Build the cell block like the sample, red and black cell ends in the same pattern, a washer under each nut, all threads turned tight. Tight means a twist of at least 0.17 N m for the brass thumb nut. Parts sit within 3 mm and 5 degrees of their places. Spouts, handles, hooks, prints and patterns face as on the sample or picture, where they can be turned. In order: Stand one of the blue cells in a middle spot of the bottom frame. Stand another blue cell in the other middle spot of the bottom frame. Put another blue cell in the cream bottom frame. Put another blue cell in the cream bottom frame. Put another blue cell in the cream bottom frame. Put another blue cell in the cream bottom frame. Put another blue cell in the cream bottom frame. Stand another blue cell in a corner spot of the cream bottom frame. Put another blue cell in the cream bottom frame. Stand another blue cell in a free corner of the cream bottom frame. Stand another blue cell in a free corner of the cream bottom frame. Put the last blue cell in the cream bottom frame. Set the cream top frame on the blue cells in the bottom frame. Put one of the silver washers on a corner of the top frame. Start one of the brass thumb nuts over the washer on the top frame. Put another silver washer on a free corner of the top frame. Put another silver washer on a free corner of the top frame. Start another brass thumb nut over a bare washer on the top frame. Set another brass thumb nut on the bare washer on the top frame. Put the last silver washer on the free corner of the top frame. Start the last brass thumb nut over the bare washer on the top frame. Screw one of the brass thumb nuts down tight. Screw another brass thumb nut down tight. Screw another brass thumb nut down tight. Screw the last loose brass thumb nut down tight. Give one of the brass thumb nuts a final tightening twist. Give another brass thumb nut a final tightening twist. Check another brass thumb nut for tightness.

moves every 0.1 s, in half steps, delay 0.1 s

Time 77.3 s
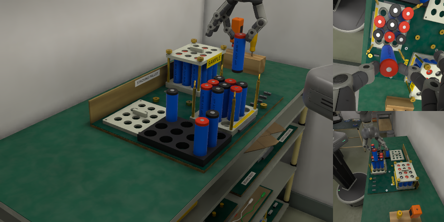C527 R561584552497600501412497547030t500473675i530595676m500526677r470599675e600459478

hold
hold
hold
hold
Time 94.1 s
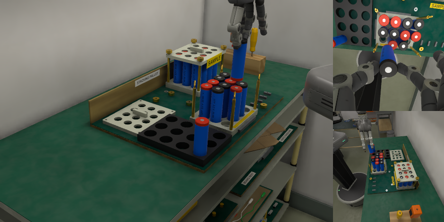C527 R557578526502600503547497588030t500472675i530594676m500525677r470608670e603455456

R544506571500430500500
R538512565502438501500
R531516553502450501500
R523520535501464498500
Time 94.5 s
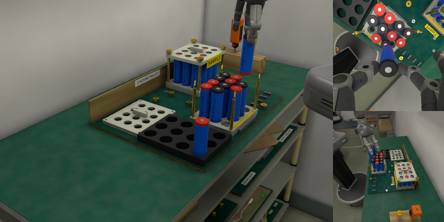C527 R567581543499600503493497600030t500472675i530594676m500525677r470608670e598457465

R512518519501480498500
R505512508502492501500
R502504501
hold
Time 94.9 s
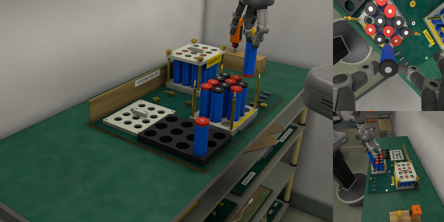C527 R570585546499600503480497598030t500472675i530594676m500525677r470608670e595458468

hold
hold
R500508500500496500500
R501522498500494500500
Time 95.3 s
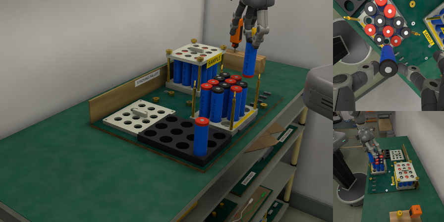C527 R570585546499600504480496598030t500472675i530594676m500525677r470608670e595458468

R500542500500496500500
R500562500e453524521
R500582500
R500592500
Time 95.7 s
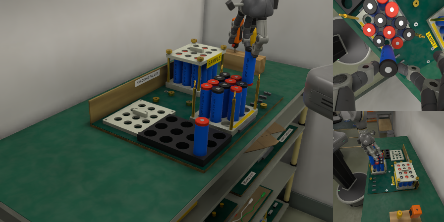C527 R570597546499600503477497597030t500472675i530594676m500525677r470608670e585463473

R503584499
R503570499
R503548499
R504530500
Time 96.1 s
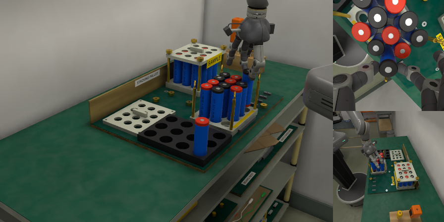C527 R570613546499600503477497597030t500472675i530594676m500525677r470608670e579469480

R504522500
R504520500
R502510501
hold
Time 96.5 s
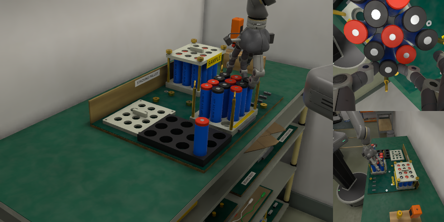C527 R570619547499600503477497597030t500472675i530594676m500525677r470608670e577472484

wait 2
Rt500514495m500478492
Rt500500501m500499500
R500500500t500498500m500501500
Rt500497500m500502500
R500500500
Rm500501500
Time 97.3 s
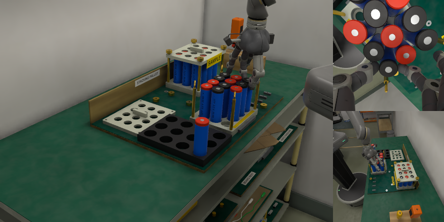C527 R570619546499600503477496597036t500469676i530594676m500528678r470608670e577472484

R500496500t500497500i500502499m500504500r500501499
R499484497i500515492r500508494
R497468493i500520489r500512490
R486450477500504500500t500498500m500502500r500511492
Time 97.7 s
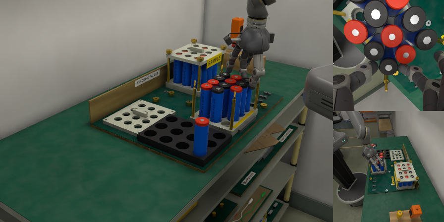C527 R570617546499600503477496597041t500467675i530601673m500531678r470611668e578470481

R472442458500510500500i500515490r500510492
R461454437499516497500i500512491
R453470423499518497500i500509492r500503497e505484426
R447486417498520499500i500505495r500502498e500490430
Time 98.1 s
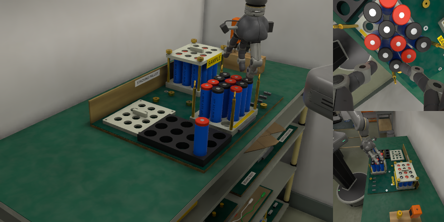C527 R564606535500600504486496599044t500465675i530621660m500533678r470623659e582464466

R443496415500520500500r500502498
R446500414500520500500r500504496
R446500414498520499500i500501499
R446500414498520499500
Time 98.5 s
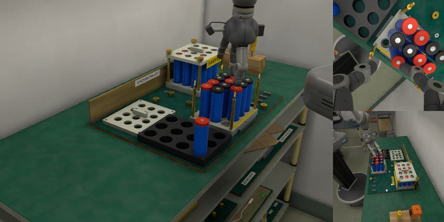C527 R551605517500600504501496600044t500465675i530624657m500533678r470622660e582463453

R446500414499520502500r500504496
R446500414499520502500r500503497e495508441
R448502415498520499500
R445506416498518499500
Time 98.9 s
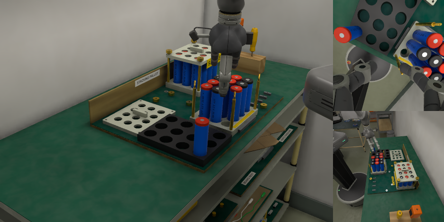C527 R540605498501600504517496598044t500465675i530624657m500533678r470621660e581465439

R447510417499518502500
R453522426499518502500r500503497
R462532438499514502500
R473534463499508502500
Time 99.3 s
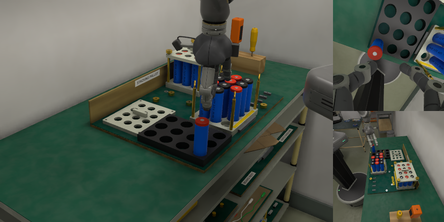C527 R530608482502600504529496595044t500465675i530624657m500533678r470621660e578468431

R489530484r500503497
R499516497
R502504501500500500500
Rr500503497
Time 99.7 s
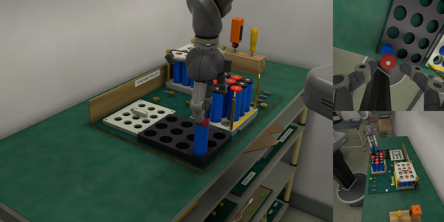C527 R526614477501600503533496594044t500465675i530624657m500533678r470619662e574472428

hold
R500502500r500503497
R500512500r500503497
R500524500500498500500
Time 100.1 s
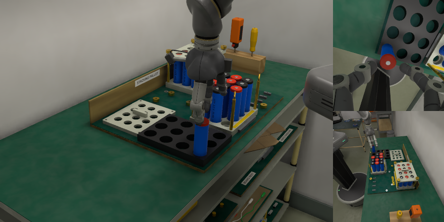C527 R526614477502600504533496594044t500465675i530624657m500533678r470617663e574473428

R499528502
R502524501t500503500m500496500r500509492
R502516501t500504500m500495500r500509492
R500508500
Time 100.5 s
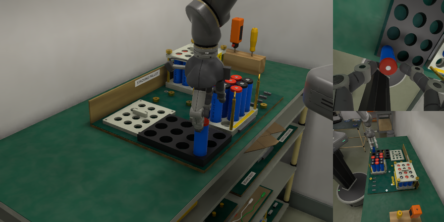C527 R526620477502600504532496595042t500466675i530624657m500531678r470617663e569475428

R500502500t500504500m500495500
Rt500504500m500495500
Rt500504500m500501500
Rt500509497i500498502m500486495r500503497
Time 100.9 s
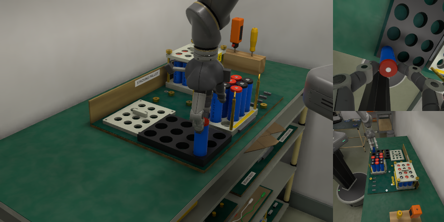C527 R526620477502600504532496595035t500469676i530624657m500528678r470620661e569476429

Rt500519493i500496504m500470487r500499500
Rt500526489i500493506m500457479r500496503
Ri500492506m500459480r500494505
R500488500t500527489i500492506m500459480r500495503
